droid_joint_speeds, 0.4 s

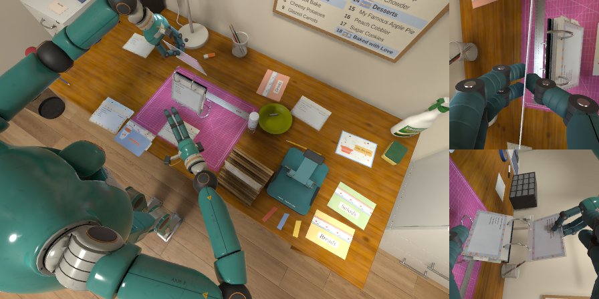R joints 24 80 -34 131 -22 10 98, 396 -126 283, 45 88 -15, 17 8 98, 120, tips 0 -69 145, 12 68 147, -12 68 146. L joints 85 27 -35 68 61 -92 42, 629 26 333, 35 -28 -89, -93 2 -37, 0, tips 0 8 145, 12 -4 147, -12 -5 146. Torso joints 484. Base. Camera 218 -458 948, 28 20 -94, 55 -83 -1

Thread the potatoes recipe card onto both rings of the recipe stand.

[0.00, 0.00, 0.00, 0.00, 0.00, 0.00, 0.00, 0.05, 0.000, 0.000, 0.000, 0.000, 0.000, 0.000, 0.000, 0.000, 0.000, 0.00, -0.02, -0.02, 0.11, -0.01, -0.13, 0.21, 1.00, 0.000, 0.000, 0.000, 0.000, 0.000, 0.000, 0.000, 0.000, 0.000, 0.000, 0.000, 0.000, 0.000]
